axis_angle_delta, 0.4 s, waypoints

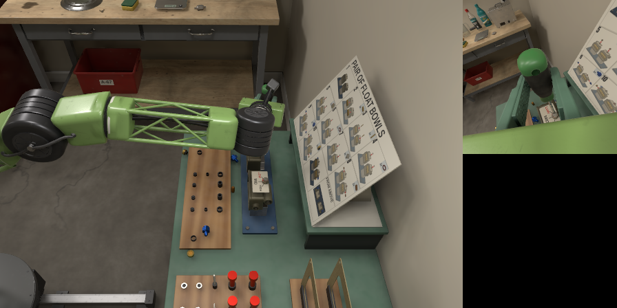R 1214 11 1197, 39 85 -36, 91 -42 0, 33. Base. Camera 955 -761 1866, 13 65 -75, 98 -19 1

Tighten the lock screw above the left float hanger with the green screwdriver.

position: 0.0 0.0 -0.2; rotation: 0.77 0.31 0.56 0.1; gripper: 0.0
base: 0.0 0.0 0.0
